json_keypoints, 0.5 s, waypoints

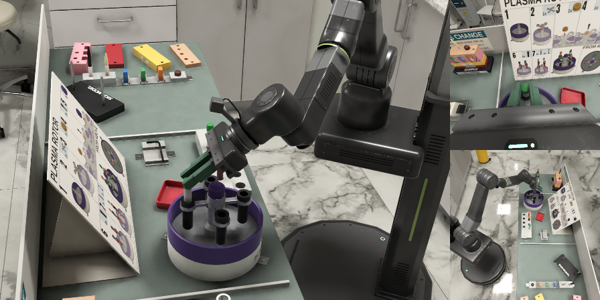R 326 707 196, 65 38 -65, 51 -86 0, 16. Base. Camera -34 1623 932, 25 -79 -56, -95 -32 4
{"arm": {"points": [247.5, 661.4, 274.3, 316.5, 723.2, 195.9, 335.0, 691.8, 195.8]}, "base": [0.0, 0.0, 0.000]}

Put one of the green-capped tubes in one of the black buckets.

{"arm": {"points": [246.9, 661.3, 262.6, 313.3, 727.6, 184.3, 336.8, 687.6, 184.1]}, "base": [-0.2, 0.0, 0.000]}
